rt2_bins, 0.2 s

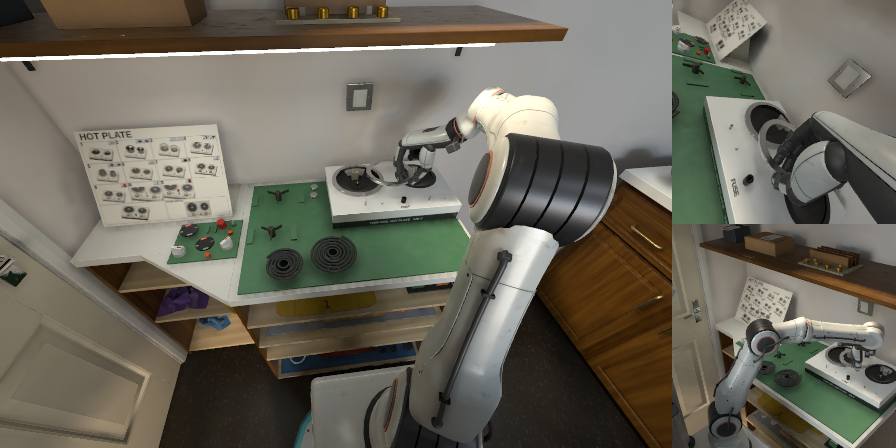R 668 -162 143, 5 4 -100, 78 63 7, 9, tips 22 51 176, 33 81 178, 10 80 178, -14 61 80, -31 59 72. Base. Head -7 46. Camera 22 146 631, 69 -8 -72, -12 -99 0

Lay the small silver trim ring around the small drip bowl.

0 139 91 129 130 127 124 255 128 128 128 128 128 128 127 127 127 128 128 128 128 128 128 128 128 128 128 128
